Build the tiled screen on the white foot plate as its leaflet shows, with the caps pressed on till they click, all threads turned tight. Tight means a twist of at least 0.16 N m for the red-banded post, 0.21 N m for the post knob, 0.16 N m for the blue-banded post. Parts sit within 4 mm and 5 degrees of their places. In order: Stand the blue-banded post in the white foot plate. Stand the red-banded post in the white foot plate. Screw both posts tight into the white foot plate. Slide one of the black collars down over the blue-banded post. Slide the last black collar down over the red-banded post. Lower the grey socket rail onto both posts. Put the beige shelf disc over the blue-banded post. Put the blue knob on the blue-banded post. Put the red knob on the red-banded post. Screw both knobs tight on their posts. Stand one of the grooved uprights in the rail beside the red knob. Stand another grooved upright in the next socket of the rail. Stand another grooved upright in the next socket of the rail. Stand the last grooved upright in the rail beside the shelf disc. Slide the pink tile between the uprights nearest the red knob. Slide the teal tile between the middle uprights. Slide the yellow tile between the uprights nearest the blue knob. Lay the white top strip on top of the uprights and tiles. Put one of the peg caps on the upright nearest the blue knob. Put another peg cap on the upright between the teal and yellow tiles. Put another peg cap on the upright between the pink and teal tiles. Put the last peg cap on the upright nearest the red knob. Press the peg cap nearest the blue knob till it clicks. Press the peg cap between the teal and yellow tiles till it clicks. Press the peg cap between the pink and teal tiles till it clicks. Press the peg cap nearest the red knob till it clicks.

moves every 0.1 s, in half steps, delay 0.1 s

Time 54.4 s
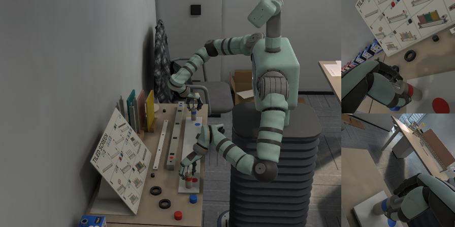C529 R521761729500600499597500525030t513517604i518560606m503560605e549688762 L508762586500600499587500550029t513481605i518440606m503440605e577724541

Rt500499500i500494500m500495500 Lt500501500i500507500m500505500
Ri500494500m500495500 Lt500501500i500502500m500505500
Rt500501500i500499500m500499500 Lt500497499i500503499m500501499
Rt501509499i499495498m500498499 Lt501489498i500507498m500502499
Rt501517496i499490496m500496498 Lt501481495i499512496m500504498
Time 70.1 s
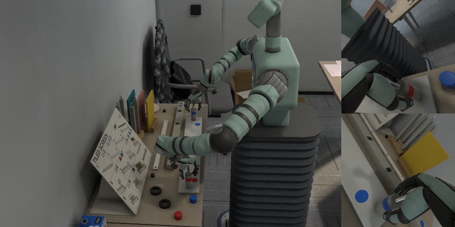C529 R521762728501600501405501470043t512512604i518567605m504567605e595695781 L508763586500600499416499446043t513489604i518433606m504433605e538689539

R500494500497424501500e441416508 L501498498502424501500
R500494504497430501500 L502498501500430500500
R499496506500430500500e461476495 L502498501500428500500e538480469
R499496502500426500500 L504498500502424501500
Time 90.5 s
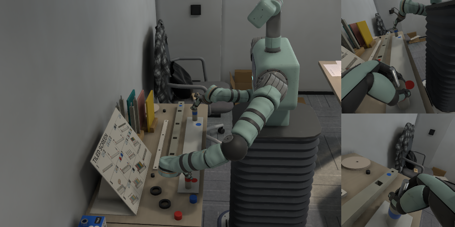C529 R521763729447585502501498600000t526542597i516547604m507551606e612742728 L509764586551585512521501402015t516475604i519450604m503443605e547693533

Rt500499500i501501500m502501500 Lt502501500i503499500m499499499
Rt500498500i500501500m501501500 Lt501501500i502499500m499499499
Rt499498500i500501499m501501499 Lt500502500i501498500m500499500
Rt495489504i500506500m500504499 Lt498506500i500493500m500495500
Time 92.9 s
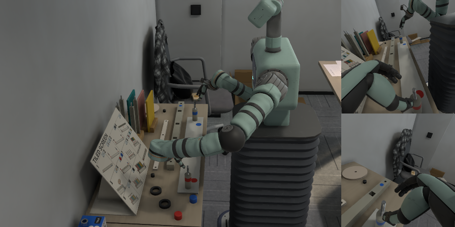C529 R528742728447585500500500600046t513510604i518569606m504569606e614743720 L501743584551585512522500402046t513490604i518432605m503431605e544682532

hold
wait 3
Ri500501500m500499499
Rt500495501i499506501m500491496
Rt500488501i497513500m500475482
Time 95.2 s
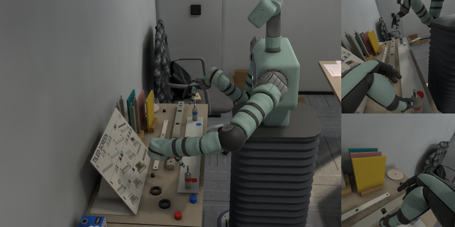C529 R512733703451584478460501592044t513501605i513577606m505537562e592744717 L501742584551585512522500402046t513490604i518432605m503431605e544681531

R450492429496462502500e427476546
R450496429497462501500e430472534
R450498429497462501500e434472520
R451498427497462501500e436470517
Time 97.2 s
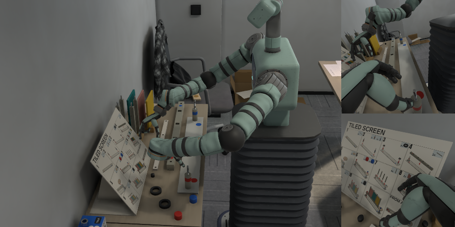C529 R466743634500582443400500499045t513500605i513578605m505537562e540712714 L501742584551585512522500402046t513490604i518432605m503431605e545681531

B500501501
B499509507
B497524519
B494538530
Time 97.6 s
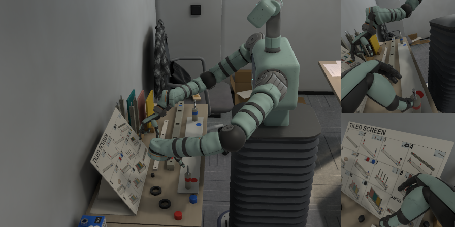C529 R465744633501582442400500499045t513500605i513578605m505537562e539712712 L501742584552585512522500402046t513490604i518432605m503431605e546681529

B493546537
B493548538
B494543534
B495531525
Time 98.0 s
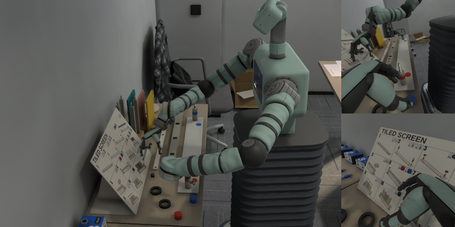C529 R470744597507582443401500488045t513500605i513578605m505537562e534712686 L510742551550585518533501405046t513490604i518432605m503431605e560681505

B498514512
hold
hold
hold
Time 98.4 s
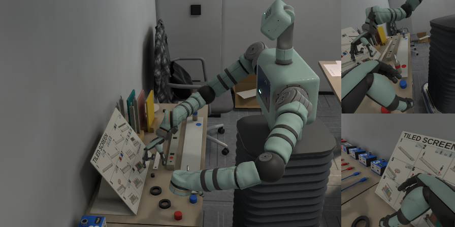C529 R473743583509582444401500483045t513500605i513578605m505537562e533712675 L516742539549585520537501407046t513490604i518432605m503431605e567681494

hold
hold
hold
hold
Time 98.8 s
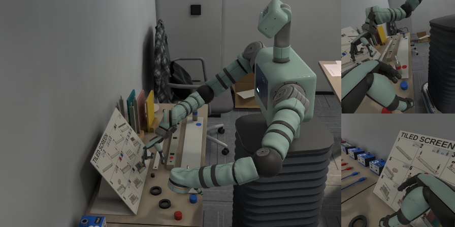C529 R472744583510582443401500483045t513500605i513578605m505537562e533712674 L515742540549585520537500407046t513490604i518432605m503431605e567681495

hold
hold
R502516504
R503536499
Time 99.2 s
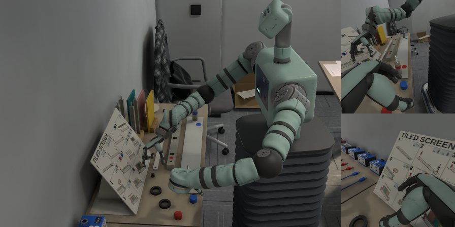C529 R472744584510582443401500483045t513500605i513578605m505537562e533712675 L515742540549585520537500407046t513490604i518432605m503431605e567681495

R503552499
R503564502
R501570506
R501566506
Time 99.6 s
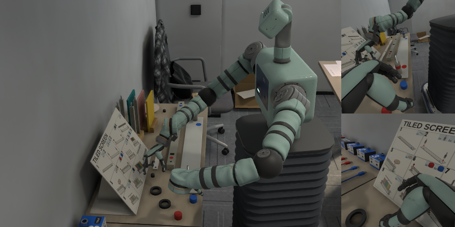C529 R473756583510582443401500483045t513500605i513578605m505537562e536715672 L515742540549585520537500407046t513490604i518432605m503431605e567681495

R502552504
R502536504
R502516501
hold
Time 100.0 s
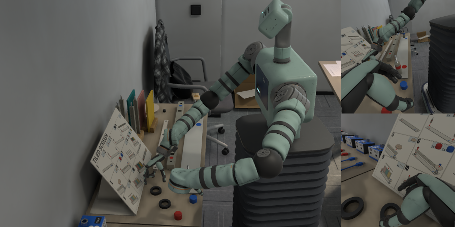C529 R472768584510582443401500483045t513500605i513578605m505537562e538717669 L515742540549585520537500407046t513490604i518432605m503431605e567681495

R502496504
hold
R502500504
R502520501
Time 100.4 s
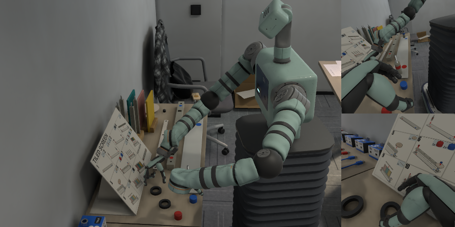C529 R472769584510582443401500483045t513500605i513578605m505537562e538717669 L515742540549585520537500407046t513490604i518432605m503431605e567681495

R502538501
R501540503
R501532503
R503516502
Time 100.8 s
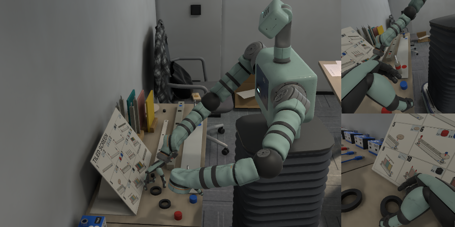C529 R472776584510582443401500483045t513500605i513578605m505537562e539717665 L515742540549585520537500407046t513490604i518432605m503431605e567681495

hold
hold
Li500499500m500501500
Lt500505501i499494501m500508498
Lt500512501i497486501m501525483
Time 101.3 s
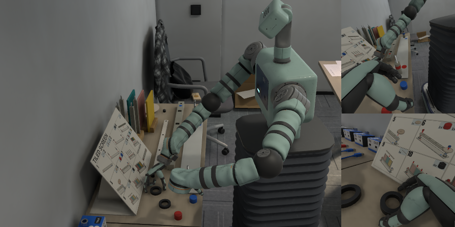C529 R472779584510582443401500483045t514500605i513578605m505537562e539717663 L515742540549585520537500407046t513490604i518432605m503432605e567681495

Lt500517499i496483499m501529467
Lt500515498i496487497m501521463
Rt498500499 Li498493498
Li499497499
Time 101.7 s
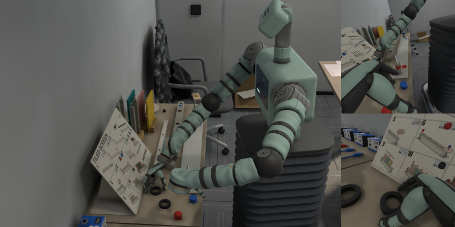C529 R472779584510582443401500483045t513500605i513578605m505537562e539717663 L515742540549585520537500407056t513506604i514414605m504462574e567681495

Lm500500496
Rt498500500 Lm500500498
Rt500507500i500494500 Lt500491501i499505501
Lt500490501i500510501
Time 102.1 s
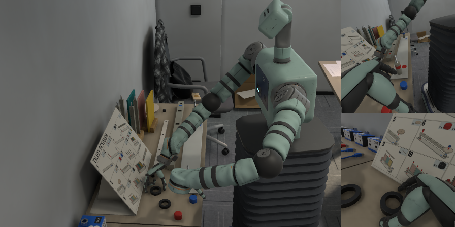C529 R472779584510582443401500483045t513500604i513578605m505537562e539717663 L515742540549585520537500407060t513510603i513411604m505463563e567681495

Ri500494500 Lt500488503i500513503m500500499
Rt500506500i500494500 Lt500499500i500502500
Ri499494500 Lt500495500i500505500
Rt499505500i499494500 Lt501480499i501519499m500500498
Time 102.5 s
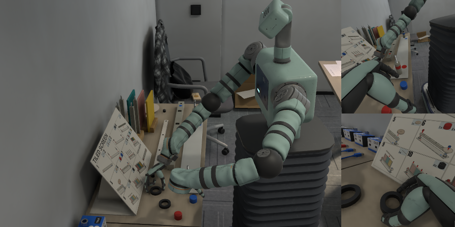C529 R472779584510582443401500483034t513507604i513571605m505537562e539717663 L515742540549585520537500407045t513500606i513422606m505463562e567681495

Rt499504500i500494500 Lt500503499i500499499m500500501
Rt499500500i500499500 Lt500506499
Rt500506500i501494500
Rt500513499i501488499m500500497
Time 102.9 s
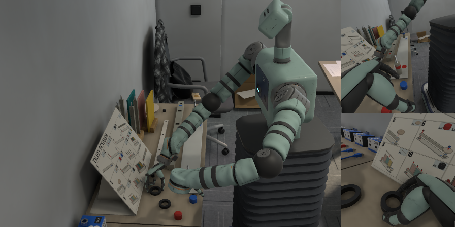C529 R472779584509582443401500483031t513509604i513569605m505537562e539717663 L515742540549585520537500407039t513496605i513426606m505463562e567681495

Rt500518498i501483498 Li500499500
hold
R503486502t500518497i501483497m500500497 L501490506497498498500
R503464502 L500480512490492496500
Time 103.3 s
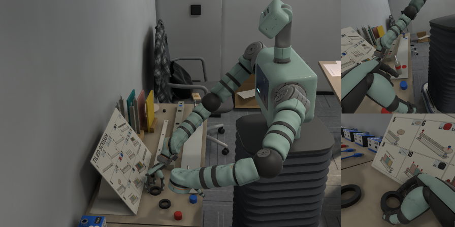C529 R472778584510582443401500483029t513511604i513568605m505537559e539717663 L515742540549585520537500407045t513500604i513421605m505463563e567681495

R504438509t502518497m500500497e491500541 L497472520484486495500
R511418523e489502559 L497466528479480492500
R519412542m500500498e495506572 L493474534477476491500
R523418561e501506583 L489492533478474494500
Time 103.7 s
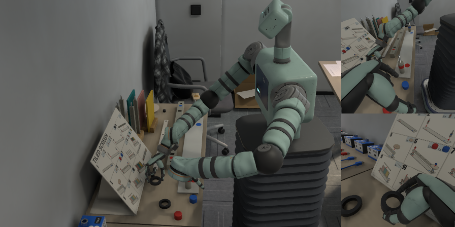C529 R473764587509582444401500484029t513511604i512568605m505537556e538718672 L514736544552584515548486413045t513500604i513421605m505463563e567676494

R527424571500500500500t500517497m500500498e504502585 L486506531479470496500
R528426573e505494583 L482512529481468500500
R528428576498500499500e508488582 L479514530486468503500
R529432579498502499500m500501498 L479516530488466504500
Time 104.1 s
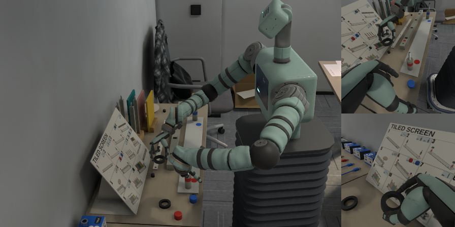C529 R479748603508582444401499484029t513511604i512568605m505537554e539719691 L510738551551585514566472430045t513500604i513422605m505463563e564673495

R531438583 L479516527491466506500
R533446588 L479518527493466507500
R534456594499500497500 L477516526496466507500
R535464596 L476516523499466509500
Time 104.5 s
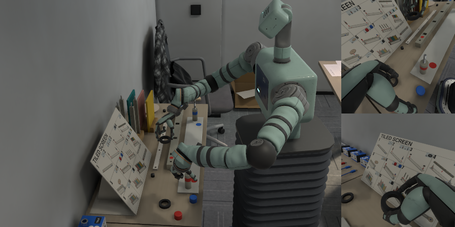C529 R485735622507582443401499486029t513511604i512568605m505538552e543715710 L504743557543588521583471451045t513500604i513422605m505463563e562674496

R533474598 L476516520501464510500
R535484599500502500500 L475516518501464510500
R536492602 L475514513503466511500
R536496602 L477514511504466512500
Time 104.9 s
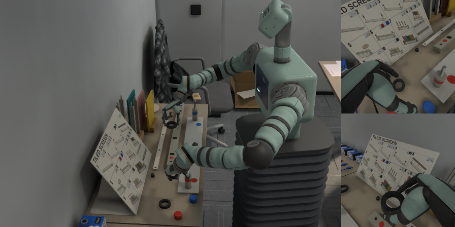C529 R493731644506582443401499487029t513511604i512568605m505538552e554709729 L498747561530590531594478475045t513500604i513422605m505463563e560675498

R536498602 L478516510504466512500
R534498601498502499500 L479518508507466511500
R534498601 L479518504509466512500
R537498600501502498500 L478518501509466512500
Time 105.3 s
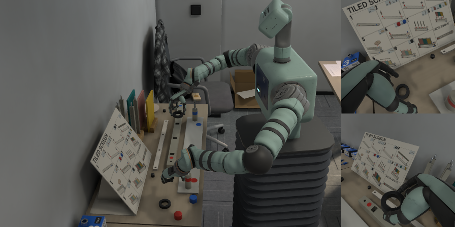C529 R500731666506582443401499488029t513511604i512568605m505538552e570697746 L492751564513590541599486500045t513500604i513422605m505463563e560681498

R535498599 L478524498510468514500
R535500599500502500500 L480534495510468514500
R537498600e558414517 L484542492510468514500
R535498599500502500500e559440511 L486550489510468514500
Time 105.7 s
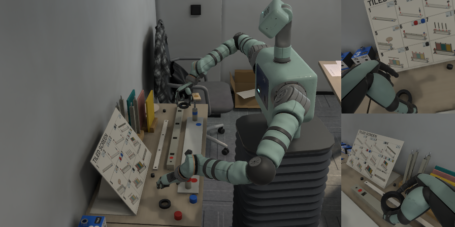C529 R508731689506582443401500490029t513511604i512568605m505538552e586677755 L486758564493587549597494523045t513500604i513422605m505463563e564693500

R533498598e570488505 L487548490509472512500
R535498599500502500500e575528500 L491538492508480510500
R537498600e576540495 L497522493505486508500
R536498598e564536492 L500508496
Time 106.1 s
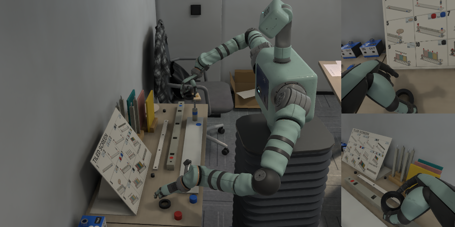C529 R515731711505582442400500491029t513511604i512568605m505538552e601672756 L483768562478582552592499540045t513500604i513422605m505463563e570708505

R533498584500502500500
R527500563
R516500538
R508498514 L501498498
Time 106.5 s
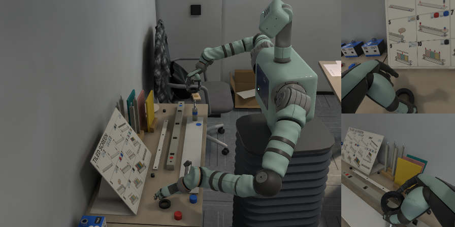C529 R521731728504581442400499492029t513511604i512568605m505538552e612678755 L483768562476582552591500542045t513500604i513422605m505463563e571710506

hold
hold
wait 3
L502496497
R502496497
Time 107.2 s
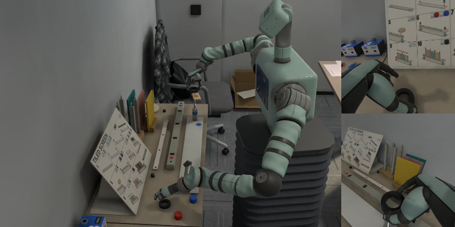C529 R521731729504582442400500492029t513511604i512568605m505538552e613679754 L483768562476582552591500542045t513500604i513422605m505463563e571710506

hold
hold
hold
L502520497e497504505
L500542496
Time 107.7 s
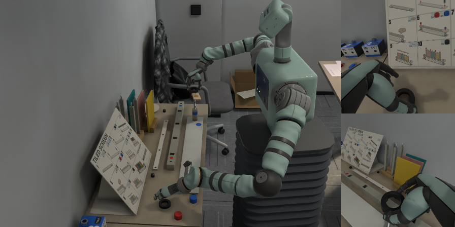C529 R521731728504582442400500492029t513511604i512568605m505538552e613679754 L483768561476582552591500542045t513500604i513422605m505463563e571710506

L501542498
L503536499
L503520499
hold
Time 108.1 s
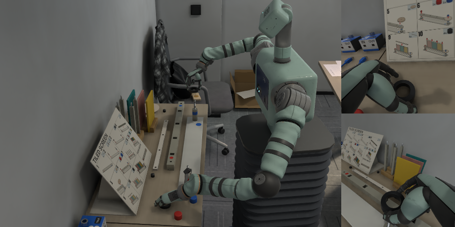C529 R521731728504582442400500492029t513511604i512568605m505538552e613679754 L483778561476582552591500542045t513500604i513422605m505463563e571714509

hold
L501496498
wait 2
Rt502518497 Lt500495500i500506500
hold
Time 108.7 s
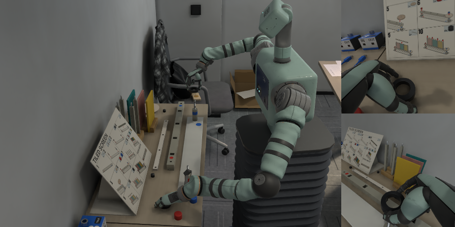C529 R521731728504582442400500492029t513511604i512568605m505538552e613679754 L483778561476582552591500542045t513500604i513422605m505463563e571715509

Lt500495500i500506500
Lt500496500i500506500
Lt500496500i500506500
Lt500496500i500505500
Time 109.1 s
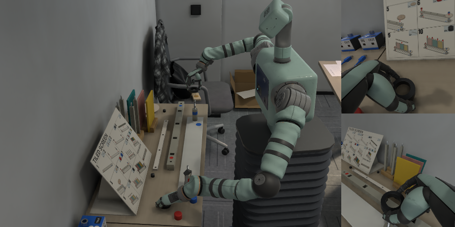C529 R521731728504582442400500492029t513511604i512568605m505538552e613679754 L483778561476582552591500542035t513494604i513430605m505463563e571715509

Lt500496500i500505500
Lt499500500i500501500
Lt500494500i500507500m500500499
Lt500487499i501513498m500500497
Lt501483498i502516497
Lm500500497
R503506499 L503484499t501481498i502517497m500500497
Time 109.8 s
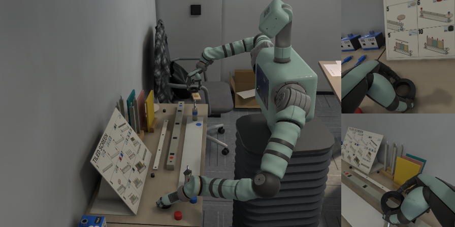C529 R521731728504582442400500492029t513511604i512568605m505538552e613679754 L483778561476582552591500542030t513492604i513435605m505463560e571715509

R505524503 L503462499t501482498i501517497
R505534503498500499500 L506438501500502500500m501500497
R504538500 L513418510
R504538500 L524408522500504500500e498454468
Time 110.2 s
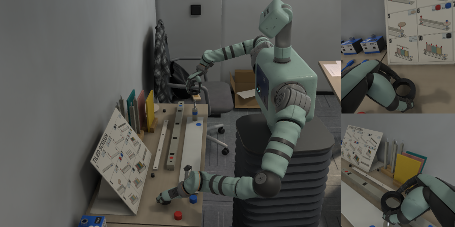C529 R522736729505581442400500492029t513511604i512568605m505538552e613683754 L483771561476582552591500541030t513491605i513435605m505463557e571711506

R503536499 L538410533500508500500m500500498e499454471
R503540499t500517497 L546414540501510498500
R503548499 L548414544503510499500
R503548499 L554422550502512501500m500499498
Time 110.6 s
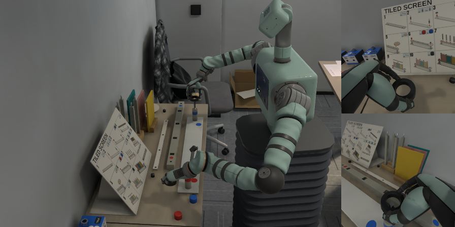C529 R522744729505581441400500492029t513511604i512568605m505538552e612689752 L489754567478582552593501538030t513491605i513435605m506463555e571702500

R501542498 L560434556500512500500
R501528498 L560458556501512498500
R503510499 L554488550501512498500e495510509
L539514536501508498500e501520510
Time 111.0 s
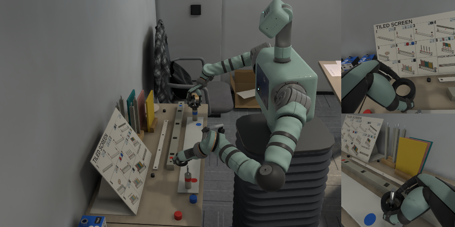C529 R522755729505581441400500492029t513511604i512568605m505538552e611696750 L503738580483582554596500529030t513491605i513435605m506462553e571699499

L520532517502504501500e507526511
L509544505
L503546499500502500500
L503546499
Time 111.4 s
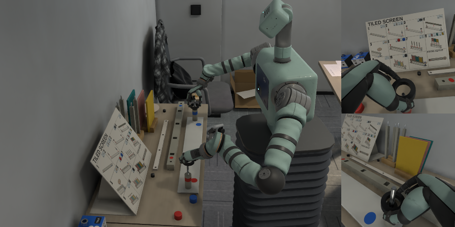C529 R522756729505581442400500492029t513511604i512568605m505538552e611697750 L508745585485582555597500526030t513491605i513435605m506462553e572705501

R501496498 L503546499
L502534497
L501514498
hold
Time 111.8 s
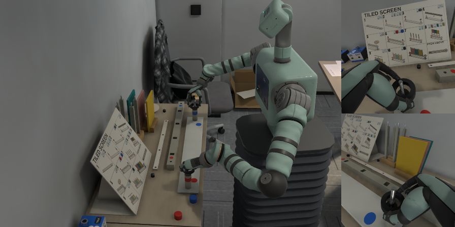C529 R522756729505581442400500492029t513511604i512568605m505538552e611697750 L508755585486582555597500525030t513491605i513435605m506462553e575710503

hold
hold
R504500498 L499504494
R505506496 L497510493
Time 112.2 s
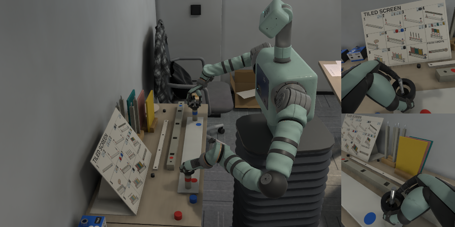C529 R522756729505581442400500492029t513511604i512568605m505538552e611697750 L508755585486582555597500525030t513491605i513435605m506462553e575710503

R505512496 L498514496
R502516497 L499516497
R501524498 L501524498
R501536498 L503536499e505516510
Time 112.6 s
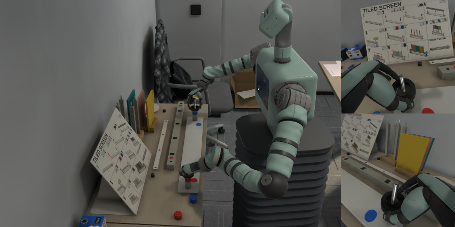C529 R522760729505581442400500492029t513511604i512568605m505538552e611699749 L507760585486582555597500525030t513491605i513435605m506462553e576711504

R501552498 L503554499e508522514
R501562498 L501564498e510528518
R503552499 L501552498
R503534499 L503534499
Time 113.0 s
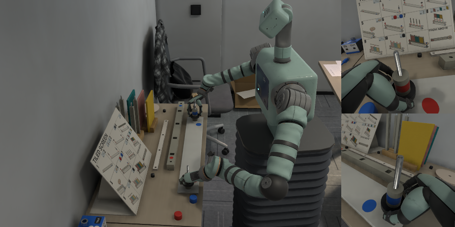C529 R522772728505581441400500492029t513511604i512568605m505538552e609707745 L507772585486582555597500525030t513491605i513435605m506462553e577716507

R501514498 L503516499
R501502498 L501502498
hold
hold
Rt501513499i502487499 Lt501486499i501513498
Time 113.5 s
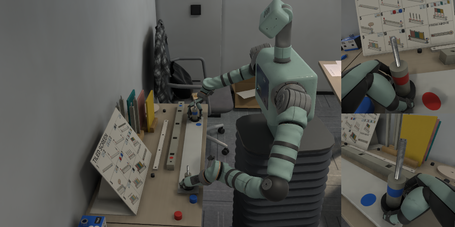C529 R522776729505581442400500492029t513511604i512568605m505538552e607711743 L507776585486582555597500525030t513491605i513435605m506462553e578719509

Rt500504500i500496500 Lt500495500i500504500
Rt500499500i500501500 Lt500501500i500499500
Rt500499500 Lt500501500i500499500
Rt500498500i500502500 Lt500502500i500499500
